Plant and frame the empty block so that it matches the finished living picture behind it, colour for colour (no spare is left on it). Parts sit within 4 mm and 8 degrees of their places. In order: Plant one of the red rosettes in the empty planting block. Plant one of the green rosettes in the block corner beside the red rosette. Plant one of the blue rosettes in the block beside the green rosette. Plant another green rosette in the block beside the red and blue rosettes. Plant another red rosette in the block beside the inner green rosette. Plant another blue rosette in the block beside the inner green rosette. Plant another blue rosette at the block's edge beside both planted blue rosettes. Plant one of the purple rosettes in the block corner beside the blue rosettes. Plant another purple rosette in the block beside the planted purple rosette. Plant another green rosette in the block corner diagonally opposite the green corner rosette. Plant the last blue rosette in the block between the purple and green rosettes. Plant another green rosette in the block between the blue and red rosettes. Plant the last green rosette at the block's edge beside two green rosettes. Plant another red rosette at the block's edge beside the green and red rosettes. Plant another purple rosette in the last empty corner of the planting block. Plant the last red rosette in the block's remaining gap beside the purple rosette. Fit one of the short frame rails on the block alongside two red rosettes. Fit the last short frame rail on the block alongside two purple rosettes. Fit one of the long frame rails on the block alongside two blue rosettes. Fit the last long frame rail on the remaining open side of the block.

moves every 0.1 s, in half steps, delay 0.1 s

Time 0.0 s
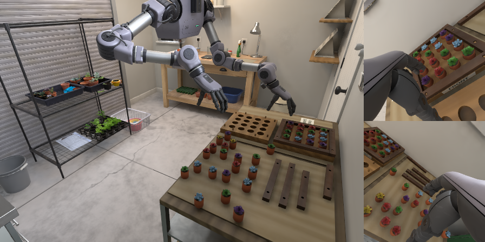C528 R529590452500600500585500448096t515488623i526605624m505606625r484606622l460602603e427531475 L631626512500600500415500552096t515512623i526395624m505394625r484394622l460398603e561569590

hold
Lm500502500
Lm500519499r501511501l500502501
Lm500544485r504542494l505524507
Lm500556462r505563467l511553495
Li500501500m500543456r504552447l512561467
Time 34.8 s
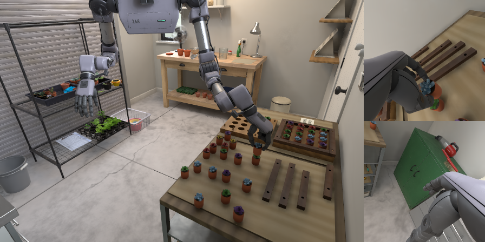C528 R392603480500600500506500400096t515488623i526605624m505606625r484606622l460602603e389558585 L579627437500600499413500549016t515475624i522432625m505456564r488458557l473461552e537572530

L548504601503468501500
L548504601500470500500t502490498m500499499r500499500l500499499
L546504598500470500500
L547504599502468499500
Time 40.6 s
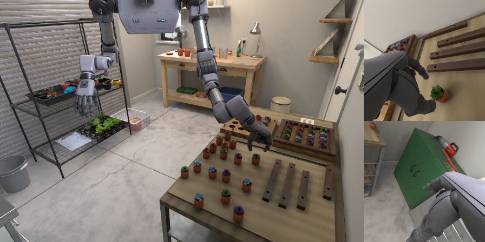C528 R392603480500600500506500400096t515488623i526605624m505606625r484606622l460602603e390558585 L579635438499600500400499494028t514484624i523424625m505457574r489460566l473462559e530569513

L500540500499500498500t501498500i500501500
L497546499t501495500i500504500
L497542499t500491500i499508500
L497524499t500490500i499510500
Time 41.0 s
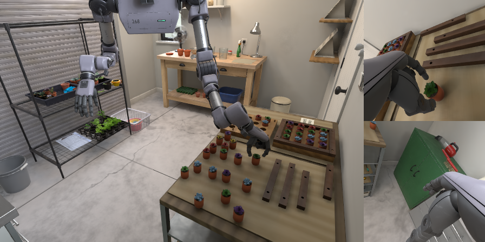C528 R392603480500600500506500400096t515488623i526605624m505606625r484606622l460602603e390558585 L579644438500600500400500494022t515479624i523427625m505457574r489460566l473462559e529568510

Lt500498500i500502500
L500502500t501494499i500506499m500500498r500500498l500500499
Lt501490497i499510497m500500497r500500497l500500497
Lt501490498m500500497
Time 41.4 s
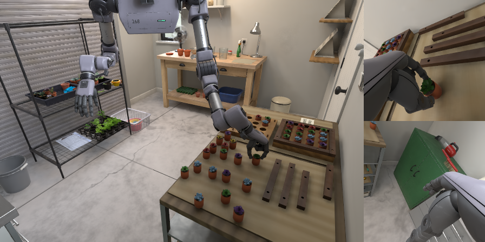C528 R392603480500600500506500400096t515488623i526605624m505606625r484606622l460602603e390558585 L579645438500600500400500494016t515475624i522431625m505457572r489460564l473462558e529568509

Lt501489498i499511497m500500497r500500497
L500496500m500500497r500500497l500500498
L500476500m500500497l500500498
L501452502t502490498m500500497r500500497l500500498
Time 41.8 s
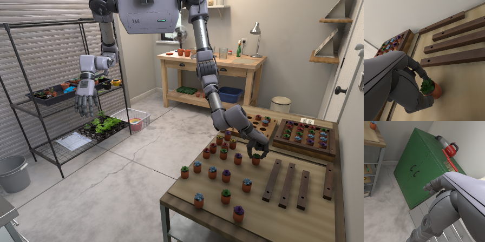C528 R392603480500600500506500400096t515488623i526605624m505606625r484606622l460602603e389558585 L579643438500600500400500494015t514474624i522432625m505457568r489460561l473462555e529568510

L504428507m500500497l500499498
L507416519500498500500
L516438550500496500500m500500497r500499498l500499498
L525470581500492500500
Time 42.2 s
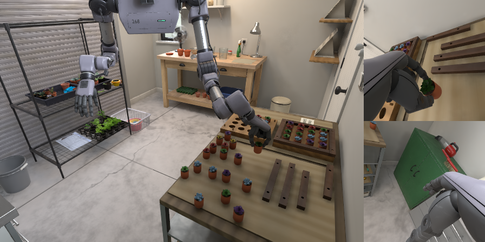C528 R392603479500600500506500400096t515488623i526605624m505606625r484606622l460602603e389558585 L581627443500600499400500493015t514474624i522432625m505457565r489460558l473461553e532571521

L528494598500490500500
L530502597500492500500m500499499r500499499l500499499
L530504597503492501500
L528504598503490501500
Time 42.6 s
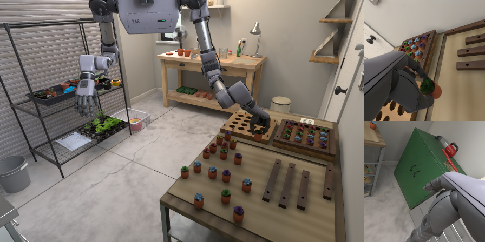C528 R392603480500600500506500400096t515488623i526605624m505606625r484606622l460602603e389558585 L587627465500600499401500486015t514474624i522432625m505456563r488458557l472460551e540572541

L527504596500490500500m500499499r500499499l500499499
L529504599500492500500
L530504597500492500500
L529504595500490500500
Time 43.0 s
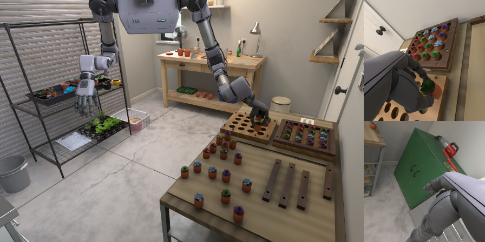C528 R392603480500600500506500400096t515488623i526605624m505606625r484606622l460602603e389558585 L593628486500600499402500479016t514474624i522432625m505455562r488457556l472459551e550566561

L528504598501490502500
L529504595501492502500
L528504593502492499500
L527502590502492499500
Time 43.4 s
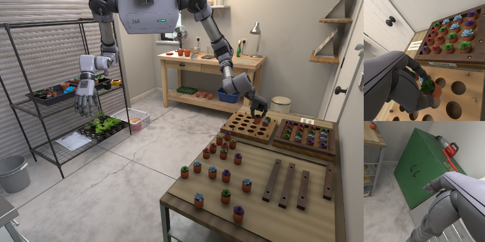C528 R392603480500600500506500400096t515488623i526605624m505606625r484606622l460602603e389558585 L600629508500600500404500473016t514474624i522432625m505455562r488457556l472459551e562554578

L521502574500492500500
L517502552
L508502525501498502500
L502500508
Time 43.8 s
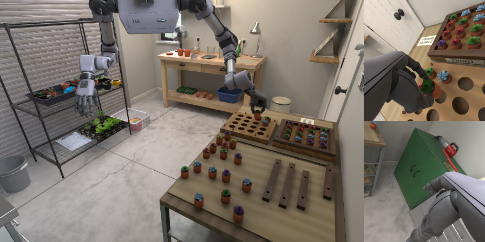C528 R392603480500600500506500400096t515488623i526605624m505606625r484606622l460602603e389558585 L603629520500600500405500469016t514474624i522432625m505455562r488457556l472459551e568544585

hold
L500500500
L500504500
L501520502t503490498
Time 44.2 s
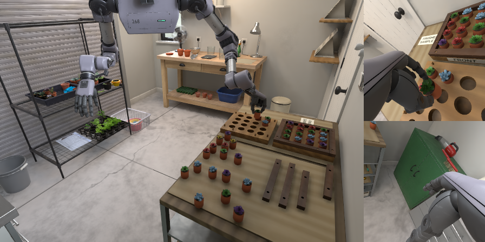C528 R392603480500600500506500400096t515488623i526605624m505606625r484606622l460602603e390558585 L603629520500600500405500469016t514474624i522432625m505455562r488457556l472459551e568544585

L501538502
L499546503
L500544500499500498500
L500540500
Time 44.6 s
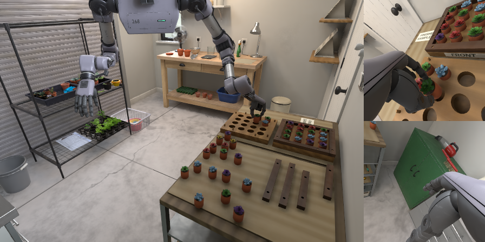C528 R392603480500600500506500400096t515488623i526605624m505606625r484606622l460602603e390558585 L603639520500600500405500469016t515475624i522432625m505455562r488457556l472459551e561551583

L500532500
L500518500
hold
hold
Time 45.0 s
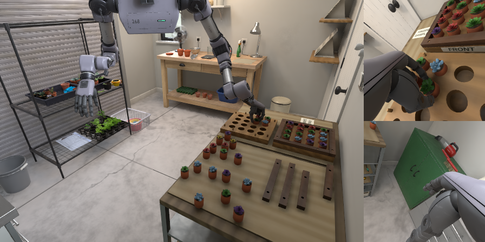C528 R392603480500600500506500400096t515488623i526605624m505606625r484606622l460602603e390558585 L603643520500600500405500469016t515475624i522432625m505455562r488457556l472459551e558554581

Lt501492498i499508498
L500502500t501497500i500503500
Lt500501500i500499500
hold
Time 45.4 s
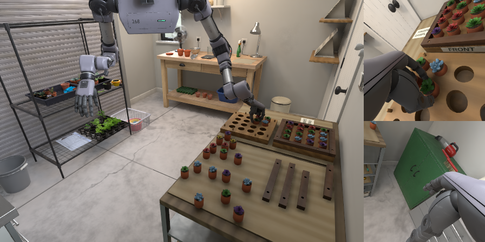C528 R392603480500600500506500400096t515488623i526605624m505606625r484606622l460602603e390558585 L603643520500600500405500469018t515476624i523430625m505455562r488457556l472459551e558554581

Lt500501500i500499500
Lt500501500i500499500
L500498500t500503500i500497500
L500478500t500506500i500495500m500501503r500501503l500501502
L498456496t500502500i500499500m500502507r500502506l501502505
L485442483500506500500t500504500i500497500m500501508r500503507l501502506
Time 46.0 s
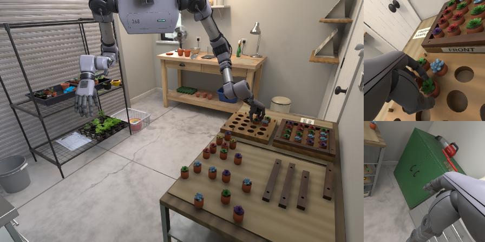C528 R392603480500600500506500400096t515488623i526605624m505606625r484606622l460602603e389558585 L603640520500600500405500469024t515480624i523427625m505456564r488458557l472460551e561551582

L466438463500514500500t500503500i500497500m500501507r500501506l501502506
L448462445501522502500m500500505r500500504l500501504
L437492431501526502500r500500503
L430506423500528500500m500499502l500500501
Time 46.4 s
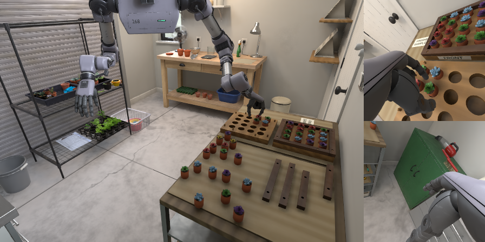C528 R392603480500600500506500400096t515488623i526605624m505606625r484606622l460602603e390558585 L595630511500600500402500481027t515483624i523424625m505457573r489460565l473462558e556555582

L431508425500530500500l500500501
L431510425500530500500m500500501
L431510425500528500500
L431508425500528500500
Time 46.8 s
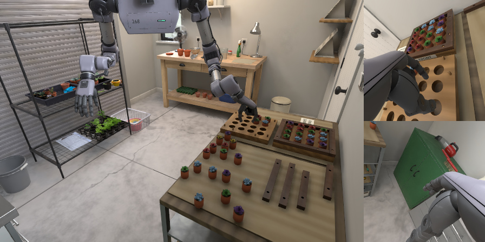C528 R392603480500600500506500400096t515488623i526605624m505606625r484606622l460602603e390558585 L579632494500600500400500503028t515483624i523423625m505456574r489460566l473462559e537567572

L431508425500528500500
L431508425497528499500
L431508425498530501500
L432508426500530500500
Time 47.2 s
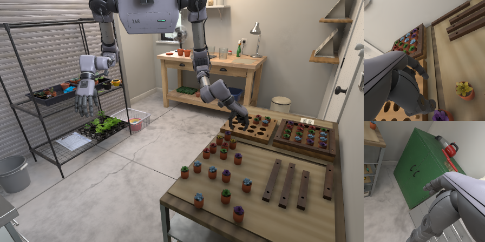C528 R392603480500600500506500400096t515488623i526605624m505606625r484606622l460602603e390558585 L564633477501600500403501525028t515483624i523423625m505457574r489460566l473462559e521573561

L435506427500528500500
L446506440498522501500
L463504458498516501500
L481504480
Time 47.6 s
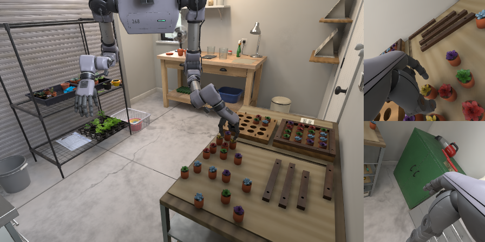C528 R392603480500600500506500400096t515488623i526605624m505606625r484606622l460602603e390558585 L551635463501600500410500543028t515483624i523423625m505457574r489460566l473462559e511575552

L495502494498502501500
L500500500
L501500502500500500500
hold
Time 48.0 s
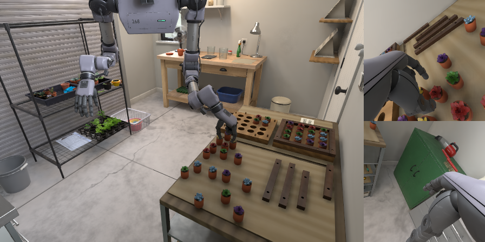C528 R392603480500600500506500400096t515488623i526605624m505606625r484606622l460602603e390558585 L550635461500600500411501545028t515483624i523423625m505457574r489460566l473462559e511575552

L500518500
L498536501t500499500i500501500
L498544501t500495500i499504500
L498542501501500502500t500492500i499508500
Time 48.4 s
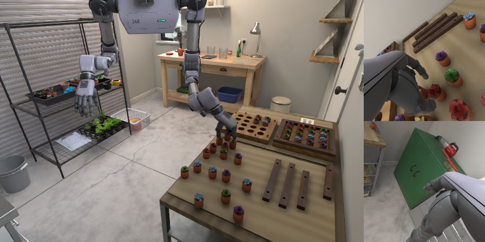C528 R392603480500600500506500400096t515488623i526605624m505606625r484606622l460602603e390558585 L550640461501600500411500545028t515483624i523424625m505457574r489460566l473462559e511575550

L501524502t500490500i499510500
L501508502t501498500i500502500
Lt501494499i500506499m500500498r500500498l500500498
L500502500t501490497i499509497m500500497r500500497
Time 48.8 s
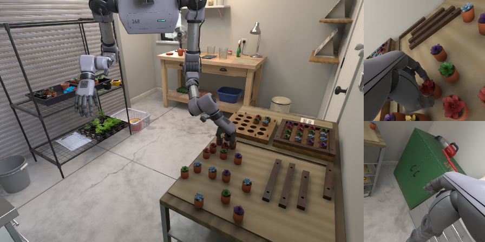C528 R392603480500600500506500400096t515488623i526605624m505606625r484606622l460602603e390558585 L550645461500600500411500545018t515476625i522430626m505457574r489460566l473462559e512575550

Li499510497m500500497l500500497
Lt501489498i499511498m500500497r500500497
L500496500i499510498m500500497r500500497l500500498
L500476500m500500497l500500498
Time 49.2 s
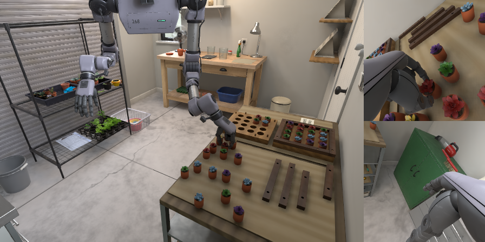C528 R392603480500600500506500400096t515488623i526605624m505606625r484606622l460602603e390558585 L550645461500600500411500545015t514475624i522432625m505457570r489460562l473462556e512575550

L501452502m500500497r500500497l500500498
L506428508500498500500
L512416519500494500500m500500497r500499497l500499498
L529436546500484500500
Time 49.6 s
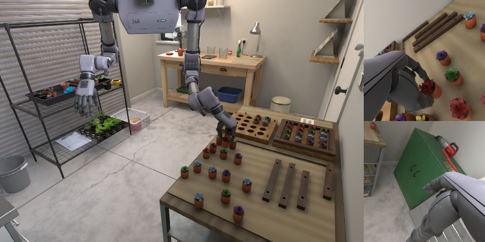C528 R392603480500600500506500400096t515488623i526605624m505606625r484606622l460602603e389558585 L550633463500600500410500544015t514474624i522432626m505457567r489460559l473462554e511574554

L547472573500474500500m500500497r500499498l500499498
L559492587500470500500
L559502587500470500500
L557504588502470499500m500499499r500498499l500499499
